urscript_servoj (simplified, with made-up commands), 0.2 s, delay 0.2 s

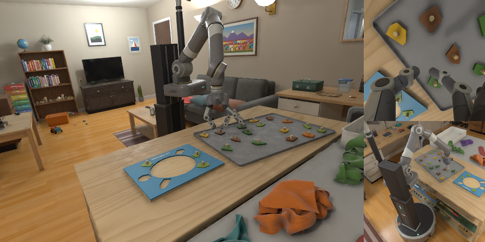R joints 3 40 -37 108 20 51 -102, 502 -280 97, 0 0 -100, 87 50 0, 19, tips 0 -22 176, 30 124 157, 0 20 178, -30 124 157. Torso joints 791. Base. Camera 1021 -1159 476, -62 72 -32, 77 63 -8
servoj([0.0501, 0.6902, -0.6468, 1.8859, 0.3550, 0.8835, -1.7780])
rq_move(224)
set_thumb([0.000, -0.022, 0.176])
set_index([0.030, 0.124, 0.157])
set_middle([0.000, 0.020, 0.178])
set_ring([-0.030, 0.124, 0.157])
set_torso([0.791])
set_base([0.000, 0.000, 0.0000])

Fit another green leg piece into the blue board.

servoj([-0.2061, 0.6680, -0.6558, 1.9276, 0.3634, 0.8683, -1.5457])
set_index([0.030, 0.124, 0.158])
set_base([0.000, 0.000, -0.0001])
